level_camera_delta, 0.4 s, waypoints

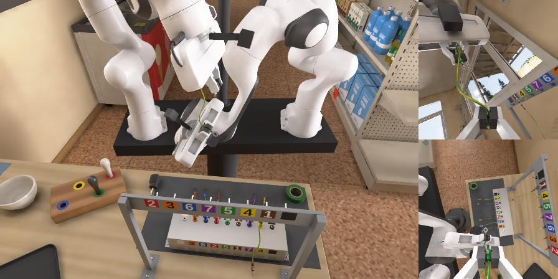R 9 271 480, 39 91 -15, -26 -5 -96, 7. L -12 404 490, 30 -70 -65, -47 48 -74, 3. Camera 696, -1 67 75, 100 2 0

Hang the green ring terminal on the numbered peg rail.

R429537483500496500493 L506490504514495487497
